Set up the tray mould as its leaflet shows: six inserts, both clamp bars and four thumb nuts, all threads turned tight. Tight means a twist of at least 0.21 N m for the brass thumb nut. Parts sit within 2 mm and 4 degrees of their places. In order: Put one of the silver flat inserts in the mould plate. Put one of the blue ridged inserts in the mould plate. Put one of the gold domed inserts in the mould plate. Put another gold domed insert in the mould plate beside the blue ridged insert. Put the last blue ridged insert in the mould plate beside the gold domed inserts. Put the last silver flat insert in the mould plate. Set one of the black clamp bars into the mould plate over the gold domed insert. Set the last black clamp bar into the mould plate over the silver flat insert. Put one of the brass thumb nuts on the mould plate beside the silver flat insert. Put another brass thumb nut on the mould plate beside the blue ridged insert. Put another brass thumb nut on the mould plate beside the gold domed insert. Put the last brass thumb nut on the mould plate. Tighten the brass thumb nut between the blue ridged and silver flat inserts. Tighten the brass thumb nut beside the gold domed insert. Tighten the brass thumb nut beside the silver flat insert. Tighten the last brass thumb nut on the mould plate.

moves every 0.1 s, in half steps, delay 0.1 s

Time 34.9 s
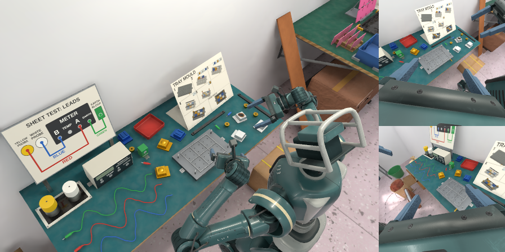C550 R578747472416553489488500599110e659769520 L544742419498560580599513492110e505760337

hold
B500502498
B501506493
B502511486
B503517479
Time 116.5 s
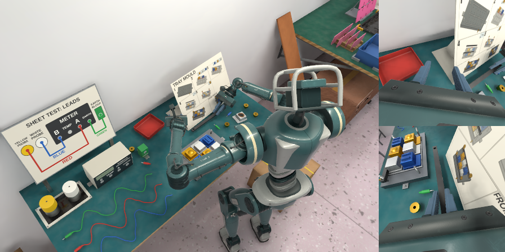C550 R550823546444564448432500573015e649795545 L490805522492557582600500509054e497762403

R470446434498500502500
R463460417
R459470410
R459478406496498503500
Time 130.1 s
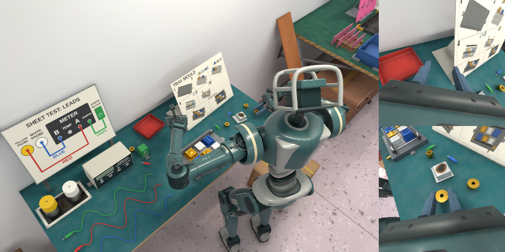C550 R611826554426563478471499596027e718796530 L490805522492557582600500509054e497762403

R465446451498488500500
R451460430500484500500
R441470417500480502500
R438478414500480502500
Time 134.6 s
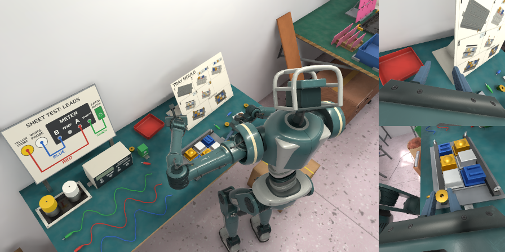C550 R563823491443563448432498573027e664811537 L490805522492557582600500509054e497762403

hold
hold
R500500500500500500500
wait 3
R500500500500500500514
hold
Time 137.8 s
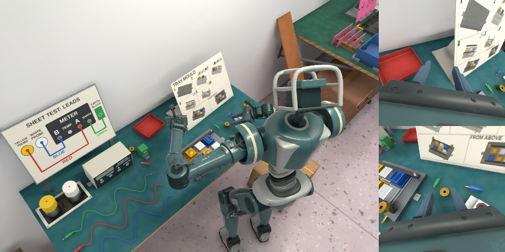C550 R573822533424563518523500597041e683817529 L490805522492557582600500509054e497762403

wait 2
R487516504500500500505
R473534511
R470544512
R475544510500502500500
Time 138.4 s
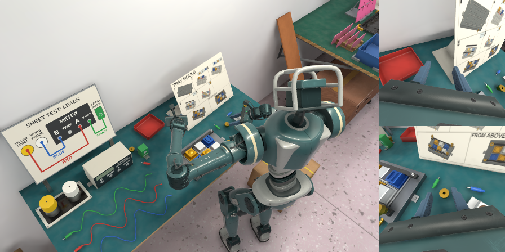C550 R570826534424563518523500597046e682818529 L490805522492557582600500509054e497762403

R483540505
R486534502
R492520501
hold
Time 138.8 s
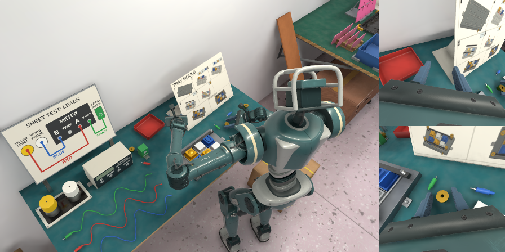C550 R566834535424563519524500597046e679820526 L490805522492557582600500509054e497762403

R500500500
hold
R500500500500500500460
R500500500500500500460
R500500500500500500460
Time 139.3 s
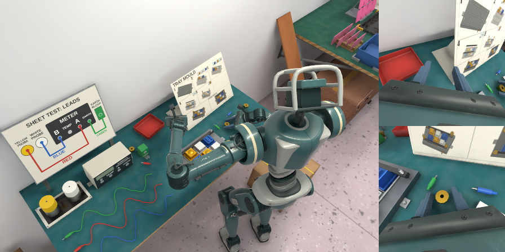C550 R565835535424563519524500597044e679820526 L490805522492557582600500509054e497762403

R500500500500500500465
hold
hold
R500496500
R500480500
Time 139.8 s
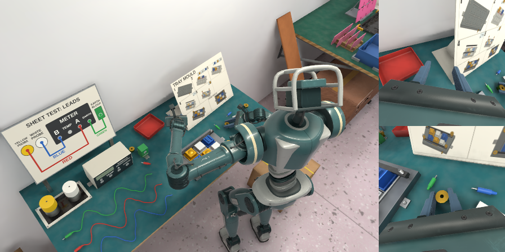C550 R565835535424563519524500597029e679820526 L490805522492557582600500509054e497762403

R500460500
R498444498500498500500
R493438493500492500500
R482440477500482498500
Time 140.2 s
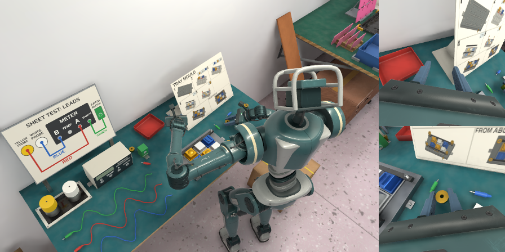C550 R565828535424563518523500597029e677819528 L490805522492557582600500509054e497762403

R471448464500472498500
R464464456500466500500
R463476454500464500500
R463484452500464500500
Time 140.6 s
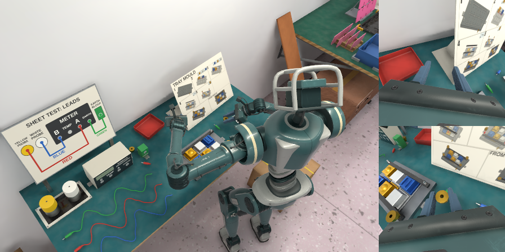C550 R560817528423563504505500600029e670813535 L490805522492557582600500509054e497762403

R466490455500466500500
R474502466500474500500
R484512478500484500500
R494512489500492500500
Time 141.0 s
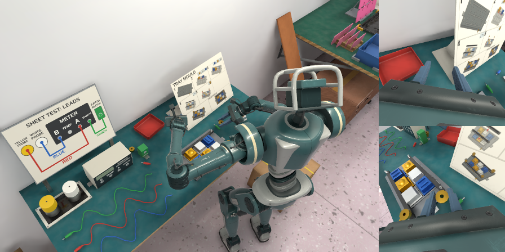C550 R552815519424563486481500598029e662810537 L490805522492557582600500509054e497762403

hold
hold
hold
R487502498
R473506497
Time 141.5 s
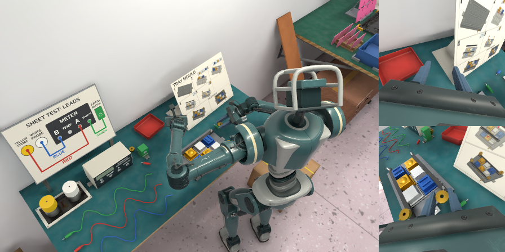C550 R552816518425563483478500598029e662810537 L490805522492557582600500509054e497762403

R462510495
R460510493
R464510494
R471508495
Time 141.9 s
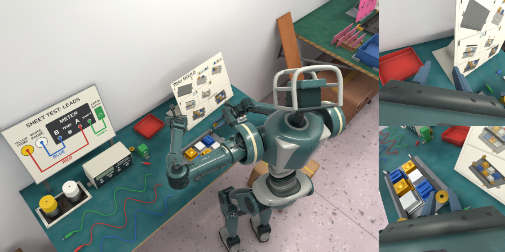C550 R545818517425564483478500598029e655810536 L490805522492557582600500509054e497762403

R483510497
R496512499
R500514500
R500512500
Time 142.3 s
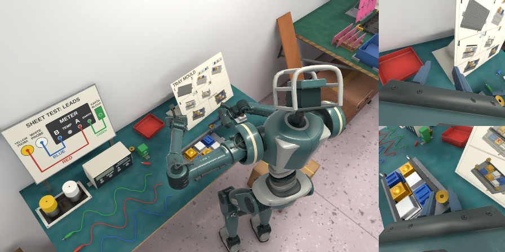C550 R541820516425563483478500598029e652810534 L490805522492557582600500509054e497762403

R500512500
R502512500
R502508500
hold
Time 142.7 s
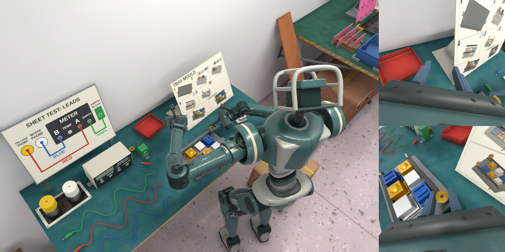C550 R541823516425563483478500598029e653811534 L490805522492557582600500509054e497762403

R500500502
hold
R500500502500500500512
hold
hold
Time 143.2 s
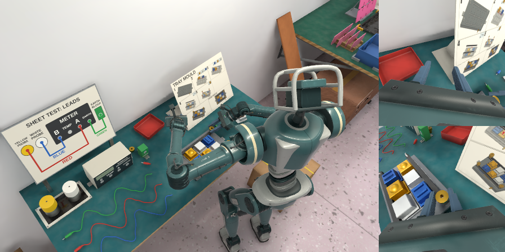C550 R541823516425563483478500598034e653811534 L490805522492557582600500509054e497762403

hold
R500498498
R500480498
R502460502
R510448510
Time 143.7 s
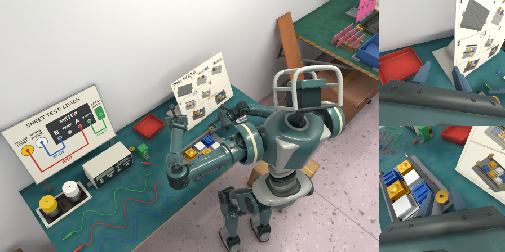C550 R541822516425563483478500598041e653811534 L490805522492557582600500509054e497762403

R522448520
R544468541
R566490561500498500500
R575502570
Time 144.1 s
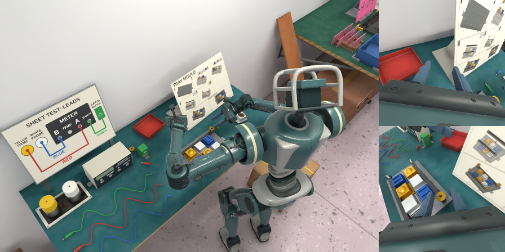C550 R546812520424563483478500598041e656807538 L490805522492557582600500509054e497762403

R575502570498498500500
R573506568498498500500
R573508568500496500500
R573512566
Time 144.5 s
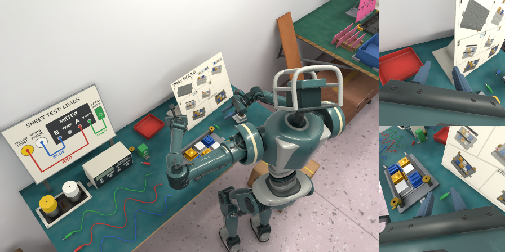C550 R562813535424563481476500597041e673805542 L490805522492557582600500509054e497762403

R570512565500498500500
R568514563
R566514563500498500500
R566516561
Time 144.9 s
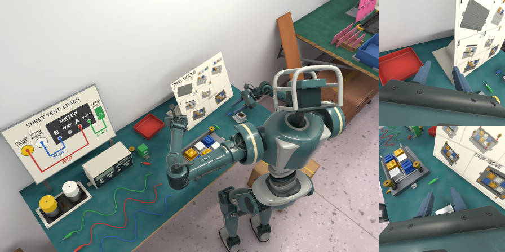C550 R577815549425563480475500597041e688803542 L490805522492557582600500509054e497762403

R565516559500498500500
R563518558
R561520558500498498500
R561520556
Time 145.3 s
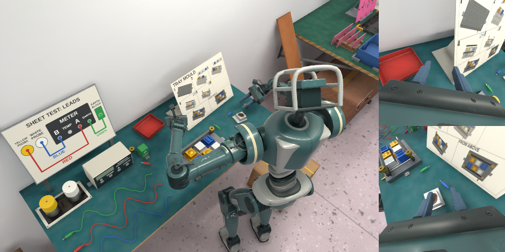C550 R591818561425562479473500596041e698800540 L490805522492557582600500509054e497762403

R560518554500498500500
R551516546500498500500
R536512532
R520506519
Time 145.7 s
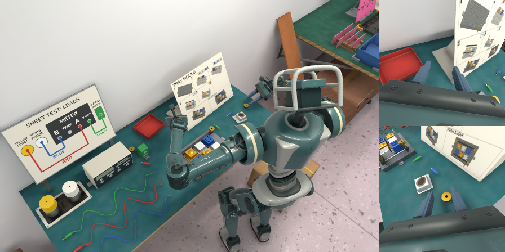C550 R603822572425562478471500596041e703799539 L490805522492557582600500509054e497762403

hold
hold
hold
R485514495500500500505
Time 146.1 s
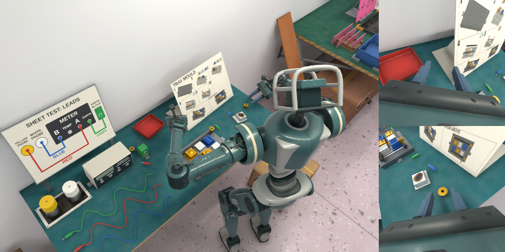C550 R606823575425563478471500596041e704798539 L490805522492557582600500509054e497762403

R472528489
R469540487
R474540490500500498500
R481538493
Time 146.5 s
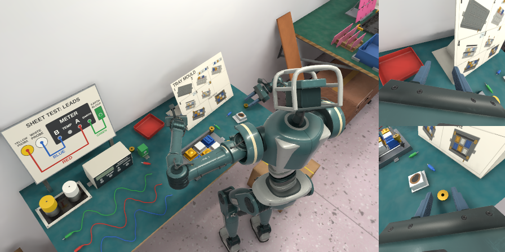C550 R601829573425563478471500596046e701801539 L490805522492557582600500509054e497762403

R487532496
R493518497
R498506498
hold
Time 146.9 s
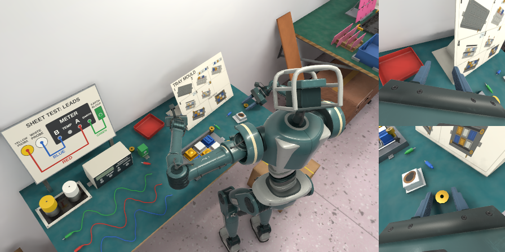C550 R598834572426563477471500596046e698803538 L490805522492557582600500509054e497762403

hold
R500500500500500500460
R500500500500500500460
R500500500500500500460
R500500500500500500467
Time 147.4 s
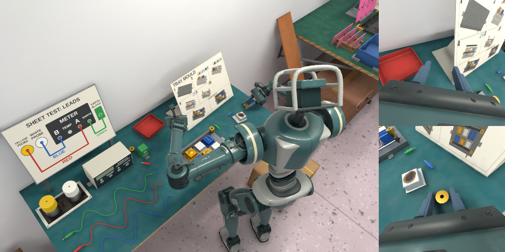C550 R598834572426563477471500596033e698803538 L490805522492557582600500509054e497762403

hold
hold
R500488500
R500466500
R502444500
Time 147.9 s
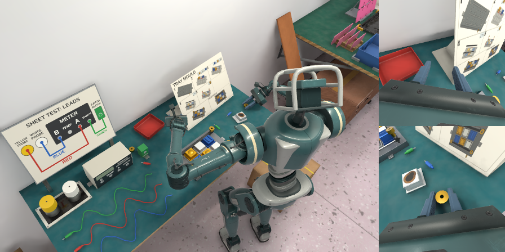C550 R598834572426563477471501596029e698803538 L490805522492557582600500509054e497762403

R504428497
R514424489500496500500
R526422477500492502500
R544434462498490502500
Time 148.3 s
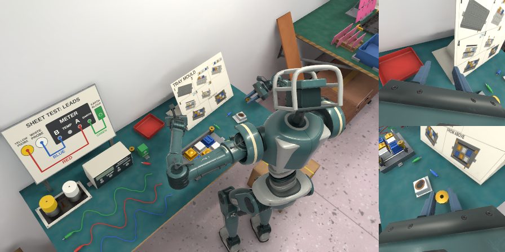C550 R600820571426563477470500596029e700798541 L490805522492557582600500509054e497762403

R562448446498486500500
R574466436498482500500
R579476431500480500500
R572484436498482500500
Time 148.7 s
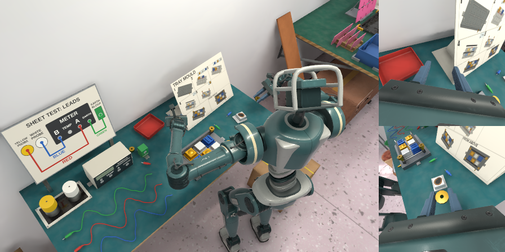C550 R612808560428563470461500592029e712793537 L490805522492557582600500509054e497762403

R554488450498486500500
R533492470
R514498487500496500500
R504500497
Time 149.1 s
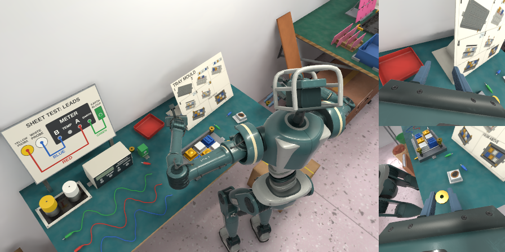C550 R624806550432563463453500588029e723788531 L490805522492557582600500509054e497762403

hold
hold
B500501502
B500504506
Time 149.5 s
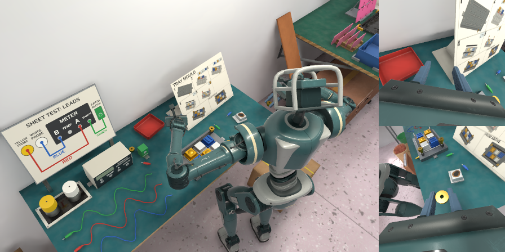C550 R624806549432563463452500588029e723788531 L490805522492557582600500509054e497762403

B501508513
B501513521
B502518528
B502522535
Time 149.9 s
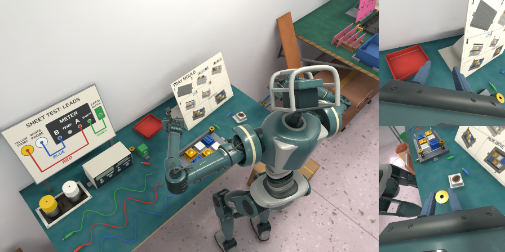C550 R616806548434563460448500585029e717788533 L483805515488557581599500514054e496762397

B502526541
B502529546
B502532550
B502534554
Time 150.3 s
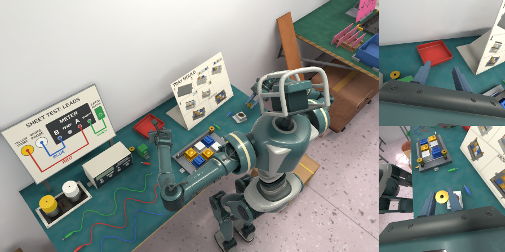C550 R592806543439563452438500578029e696788541 L465805494478557579596500526054e493762380

B502536558
B502537560
B502538562
B502539562
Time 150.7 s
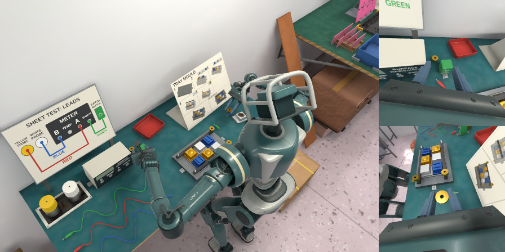C550 R562806531449563442425500566029e666788547 L445805461465557574591500542054e492762354

B502539562
B502538561
B502536559
B502535555
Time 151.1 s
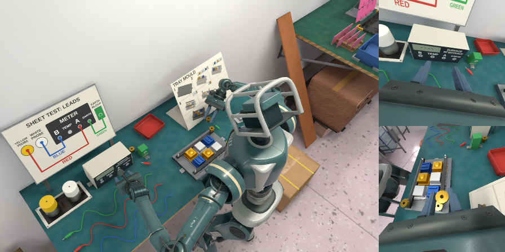C550 R532806513460563434414500552029e631788547 L430806423452557567581500558054e496762326

B502533552
B502530547
B502526543
B502522537
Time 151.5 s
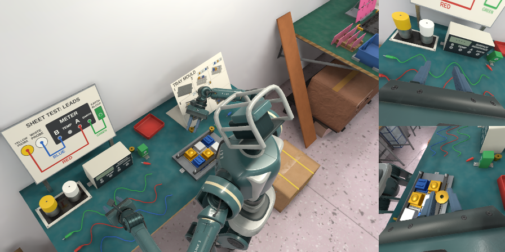C550 R511806494470563428408500538029e603788543 L424806390443557559572500570054e503762303

B501519530
B501515523
B501510517
B501505510
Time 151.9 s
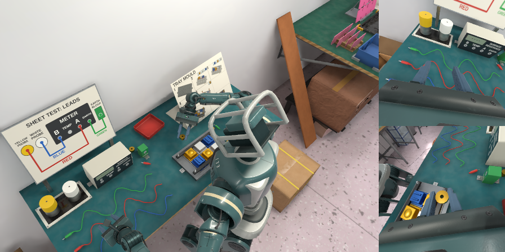C550 R500806483476563426405500530029e586788538 L422806371438557554566500575054e509762290

hold
hold
R500512500
R500526500
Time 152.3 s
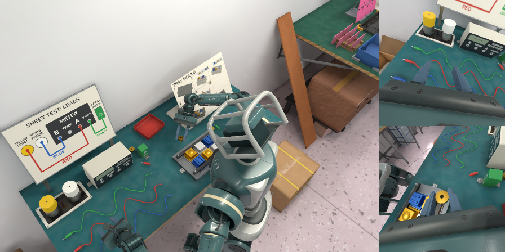C550 R499806482477563426404500529029e583788537 L422805369437557553565500576054e510762288

R502538498
R502540498
R502536498
R500528500
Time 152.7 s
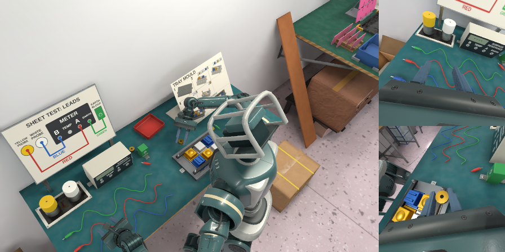C550 R499814481477563426404500529029e584790536 L422805369437557553565500576054e510762288

R500516500
hold
hold
hold
hold
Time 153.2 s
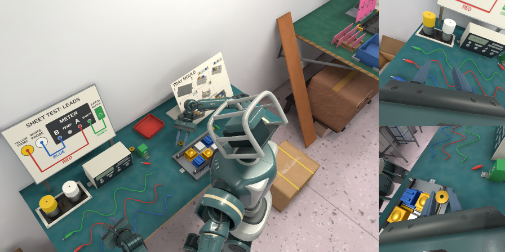C550 R499816481477563426404500529029e585791536 L422805369437557553565500576054e510762288

hold
R498500500
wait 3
R498502486
R495504470
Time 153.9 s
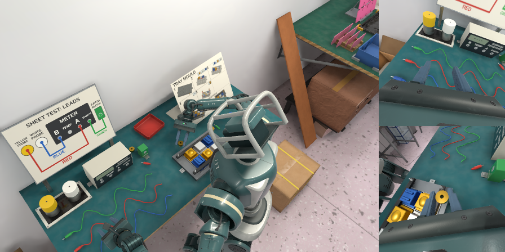C550 R499817481477563426404500530029e585792536 L422805369437557553565500576054e510762288

R493508463
R491508461
R491508463
R494506468
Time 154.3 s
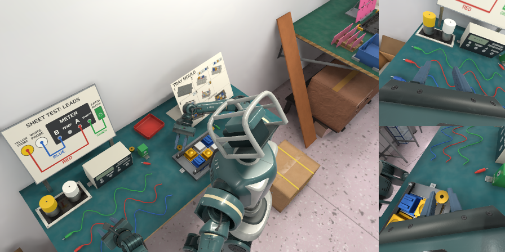C550 R497818474477563426404500530029e582794534 L422805369437557553565500576054e510762288

R497508482
R499512494
R500514500
R502514500500498500500
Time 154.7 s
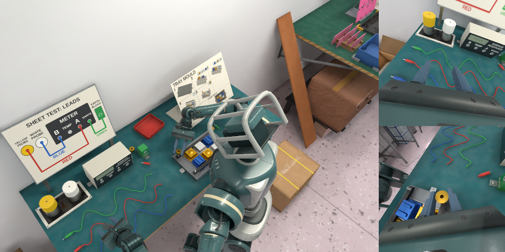C550 R496820470477563426405500530029e580796533 L422805369437557553565500576054e510762288

R500512500
R502512500
R502510500
hold
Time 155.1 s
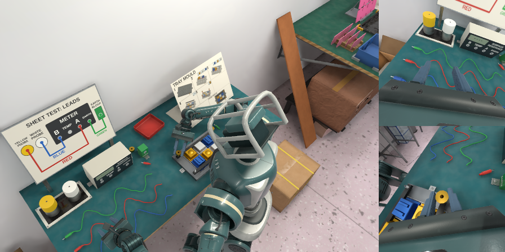C550 R496823470477563426404500529029e580797533 L422805369437557553565500576054e510762288

hold
hold
R502500500500500500512
hold
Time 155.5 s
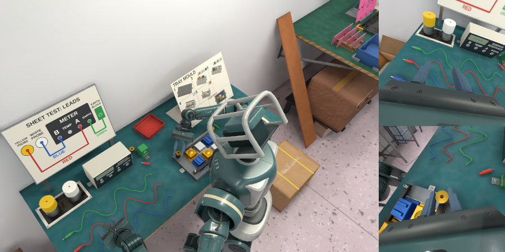C550 R496823470477563426404500529029e580797533 L422805369437557553565500576054e510762288

hold
R500498500
R500486500
R498462500
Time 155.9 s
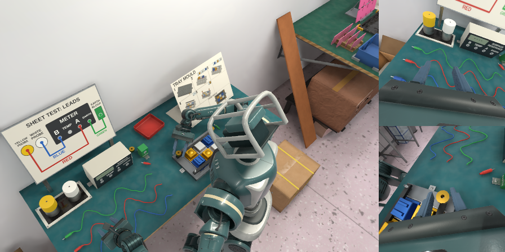C550 R497823470477563426404500529041e580797533 L422805369437557553565500576054e510762288

R494436503
R492414503
R483406505
R469406510
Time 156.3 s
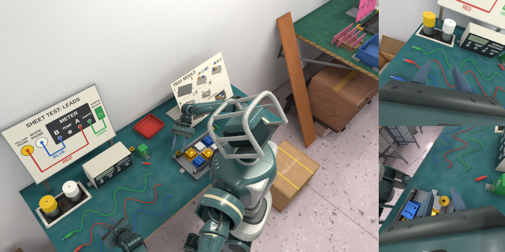C550 R496811470477563426404499529041e577794535 L422805369437557553565500576054e510762288

R448416515500502500500
R427432523500504500500
R410458528500504500500
R402486532500506500500
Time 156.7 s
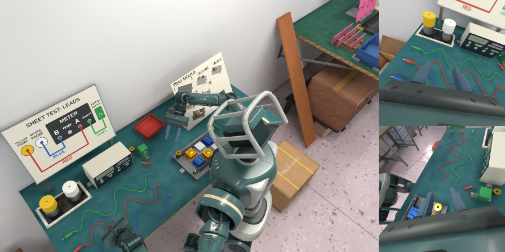C550 R486793474476563426405499530041e564789535 L422805369437557553565500576054e510762288

R400512532500506500500
R406534531
R414550530502504500500
R420558529502506502500
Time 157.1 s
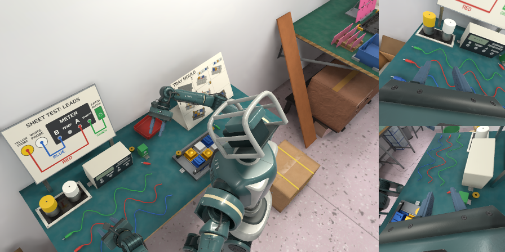C550 R465794480475563426406501533041e548788529 L422805369437557553565500576054e510762288

R427564525502506502500
R433568524
R437570521502504502500
R439572523502506502500
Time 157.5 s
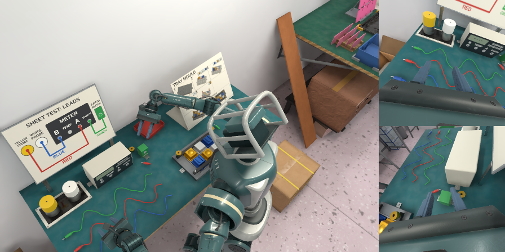C550 R450806486473563427407501536041e538788522 L422805369437557553565500576054e510762288

R445566522
R455554518
R470536512
R487520506502502500500
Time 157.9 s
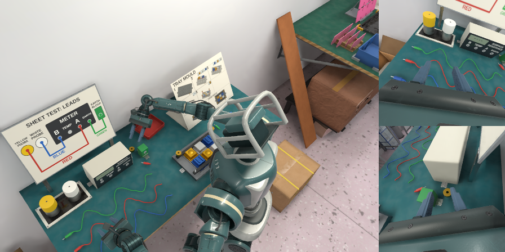C550 R438819489471562427407500537041e527786513 L422805369437557553565500576054e510762288

hold
hold
hold
hold
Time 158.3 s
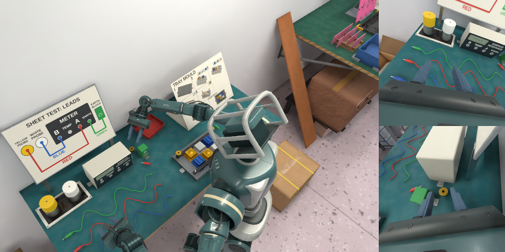C550 R436821490471563428408500538041e525785511 L422805369437557553565500576054e510762288

hold
R502502500
hold
hold
hold
